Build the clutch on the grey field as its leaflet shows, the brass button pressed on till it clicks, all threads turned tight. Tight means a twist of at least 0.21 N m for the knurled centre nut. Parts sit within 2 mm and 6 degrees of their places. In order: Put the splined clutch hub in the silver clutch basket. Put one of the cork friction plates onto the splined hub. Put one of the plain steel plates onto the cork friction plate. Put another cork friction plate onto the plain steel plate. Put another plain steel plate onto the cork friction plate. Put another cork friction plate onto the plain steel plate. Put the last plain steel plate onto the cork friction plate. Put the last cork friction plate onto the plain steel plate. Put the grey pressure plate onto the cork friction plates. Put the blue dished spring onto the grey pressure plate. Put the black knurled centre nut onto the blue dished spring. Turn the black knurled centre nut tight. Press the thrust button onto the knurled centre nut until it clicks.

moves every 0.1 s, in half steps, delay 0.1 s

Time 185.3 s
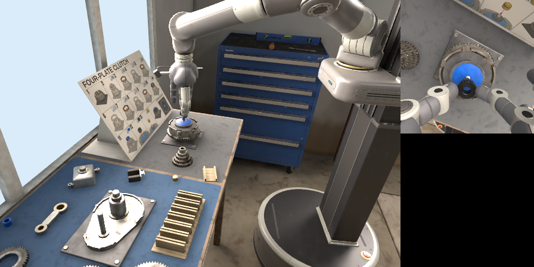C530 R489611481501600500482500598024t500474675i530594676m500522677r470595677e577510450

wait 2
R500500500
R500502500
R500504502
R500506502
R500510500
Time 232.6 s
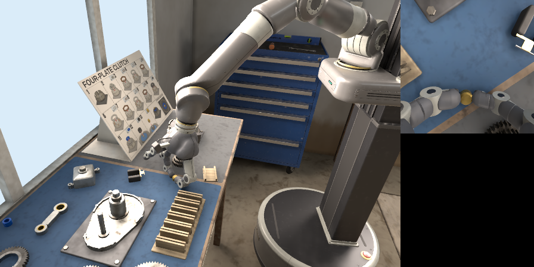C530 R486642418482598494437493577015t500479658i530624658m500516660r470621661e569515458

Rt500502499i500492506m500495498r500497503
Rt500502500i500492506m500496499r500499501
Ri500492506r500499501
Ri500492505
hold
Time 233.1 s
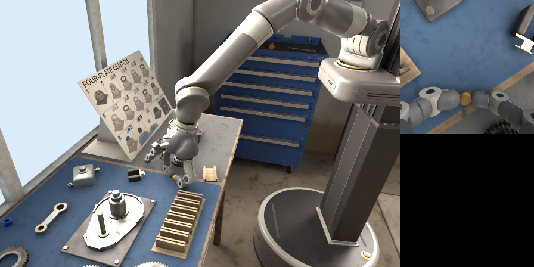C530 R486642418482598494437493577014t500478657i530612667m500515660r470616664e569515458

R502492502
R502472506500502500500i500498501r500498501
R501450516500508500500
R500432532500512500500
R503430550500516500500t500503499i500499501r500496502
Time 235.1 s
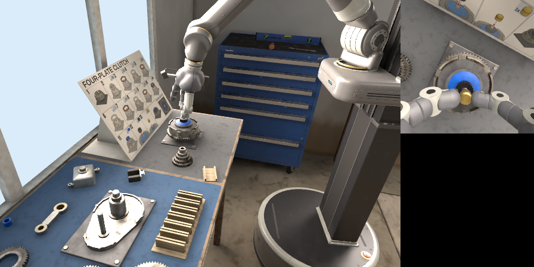C530 R488616481481598503483493598013t500479658i530606671m500515660r470607670e576484483

hold
hold
R500500500
R500502500498500500500
hold
R502502500498500500500
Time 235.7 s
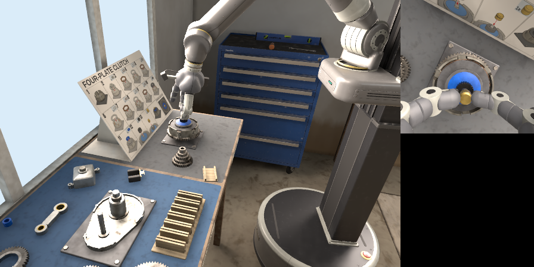C530 R488616481481598504483493598013t500479658i530606671m500515660r470607670e576485483

R502504498
R500508500
R500510500
R500508500
R500506500
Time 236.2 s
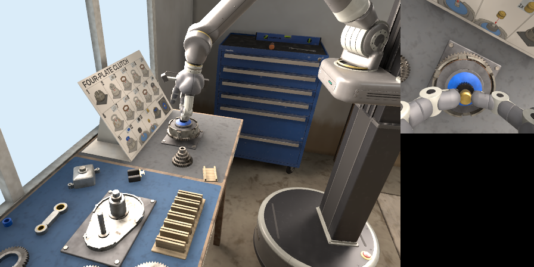C530 R488618481482598503483494598013t500479658i530606671m500515660r470607670e575485483

R500504500498500500500
hold
hold
R500502500t500504498i500501499m500493497
Rt500510495i500502499m500484492r500501500
Rt500516491i500499500m500475484r500499501
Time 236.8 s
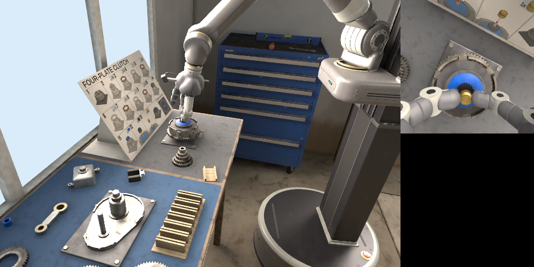C530 R488619481482598502483495598013t500479657i530606671m500515660r470607670e575486484

R500504500t500519489i500495503m500471480r500494503
R500508500t500519489i500493504
R502512500i500492504r500493504
R502518500i500494503m500471481r500494503
R502524500i500495502r500494503
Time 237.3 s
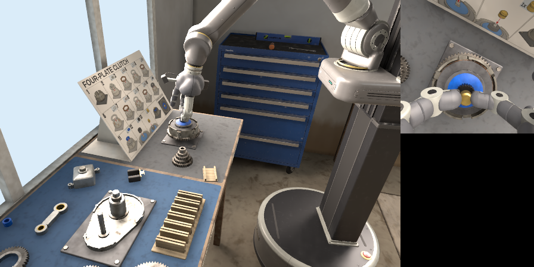C530 R488619481481598502483495598011t500480656i530599674m500514659r470600674e575486484

R502526500
R502528502
R502528502
hold
R502520502
R502512502
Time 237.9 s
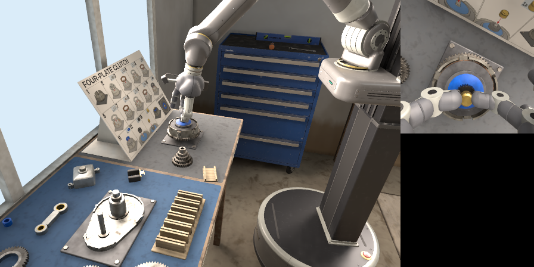C530 R488620481481598501483495599011t500481655i530595676m500515659r470595676e574486484

R502506502
R502500502
hold
hold
R502496500t500517491i500499501m500472482r500499501
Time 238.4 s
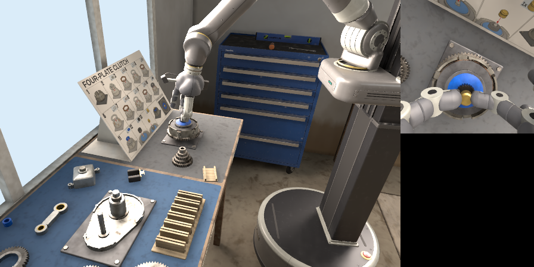C530 R488619481482598502483495598011t500481656i530595676m500514659r470595676e575486484

R502494500t500514493m500477486
R500494500t500512494m500480489
Rt500511494m500483490r500499500
Rt500510495m500484492
Rt500509495m500486492
Rm500487493
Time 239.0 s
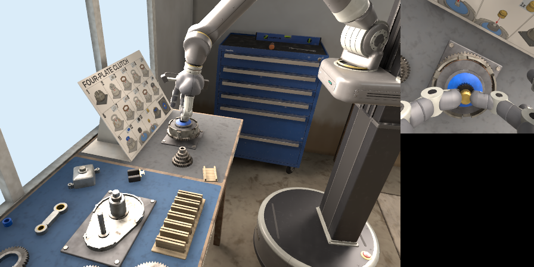C530 R488618481482598502483495598010t500480658i530595677m500514660r470594677e575485484

Rt500508495
Rt500504498m500493497
Rt500500501m500499500
Rt500498500m500501500
Rt500497500m500503500
Rt500496499m500504499
Rt500492500i500509496m500509500r500509496
Rt500495500i500517491r500517491
Rt500497500i500517490r500520488
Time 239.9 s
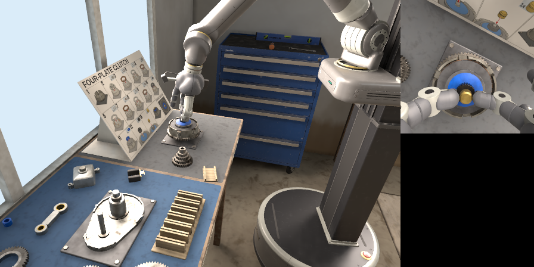C530 R488618481482598502483495598023t500474658i530599675m500521660r470598675e575485484

Ri500515490r500516490
Ri500513490r500514489
R504484502500500502500i500512491r500510492
R510458503498500506500i500508493r500507494
R522434503495498510500t500493501m500508500
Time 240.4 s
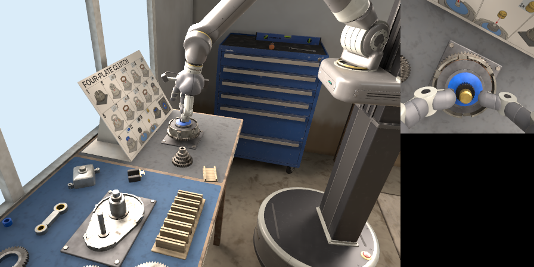C530 R488616481480598502483495598029t500473657i530621660m500525660r470621659e578482485

R532420506493498516500t500488505i500502498m500516509
R538418507491500517500t500484514m500515514r500501499
R540420507491500517500t500484516m500511513
R534436506493498514500m500507508
R522456503497498508500
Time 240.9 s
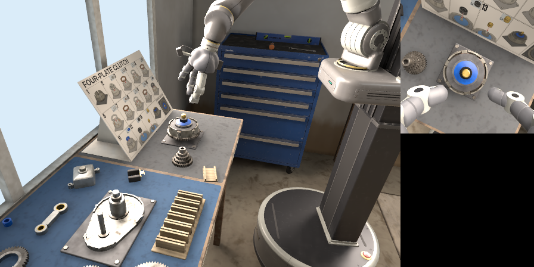C530 R496596482467594495483499599061t500458669i530624657m500541673r470624657e594467491

R512478501
R504492500500500500500
Rt500501499
hold
hold
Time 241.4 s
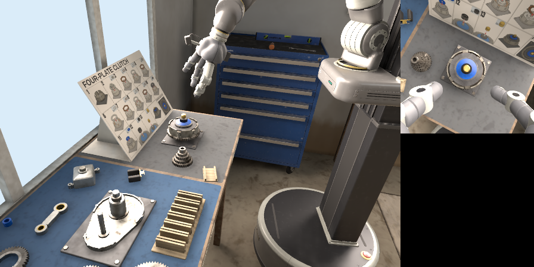C530 R500590483463593494482500598071t500452675i530624657m500545676r470624657e600462494

hold
hold
hold
hold
hold
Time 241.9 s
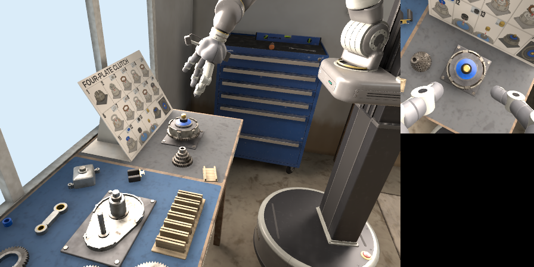C530 R499590483463593494482500598069t500453675i530624657m500545676r470624657e600462494

hold
hold
hold
hold
hold
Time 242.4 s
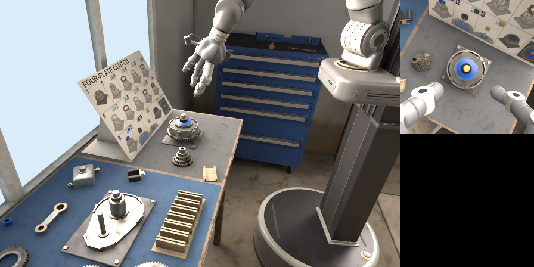C530 R499590483463593494482500598069t500453675i530624657m500545676r470624657e600462494

done
